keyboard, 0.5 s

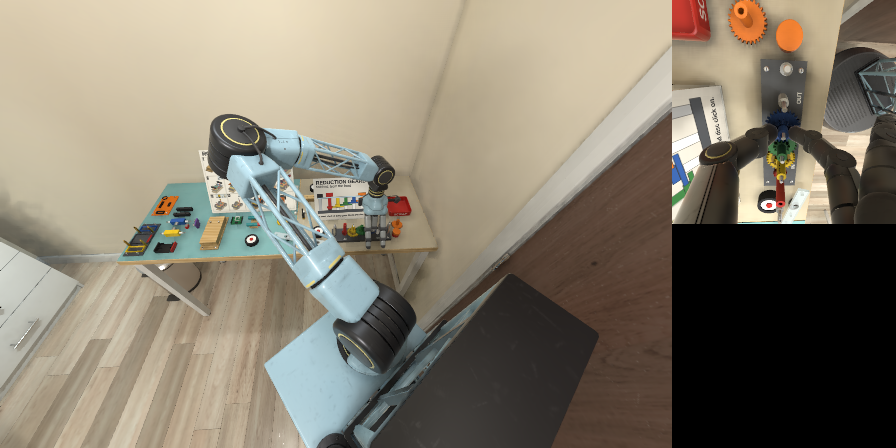R 153 756 631, 0 100 -5, 4 -5 -100, 13, tips 0 -21 176, 30 120 161, 0 16 179, -30 125 157. Base. Camera 1634, 0 77 64, 100 0 0

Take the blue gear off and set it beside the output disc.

> r34 x13 thumb 0 8 -3 index 0 -8 8 middle 0 -10 -5 ring 0 -12 10
